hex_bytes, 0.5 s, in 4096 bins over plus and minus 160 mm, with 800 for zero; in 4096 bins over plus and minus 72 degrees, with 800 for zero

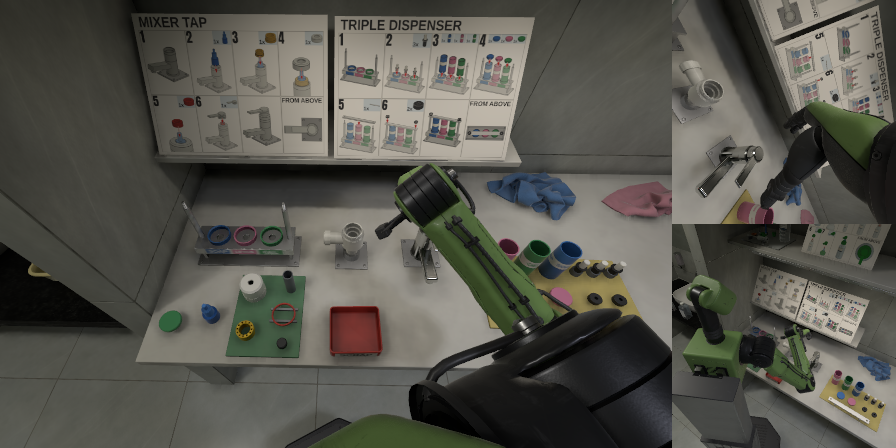R 181 509 422, 49 87 12, -23 0 97, 96, tips 15 -12 123, 23 106 124, 6 106 125, -10 40 66. Base. Head -25 53. Camera 787, 0 80 60, 100 0 0

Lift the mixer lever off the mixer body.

7C48C29B48BE91BA3552780390480F80E70180F8086FC8008008008007FF800802800800
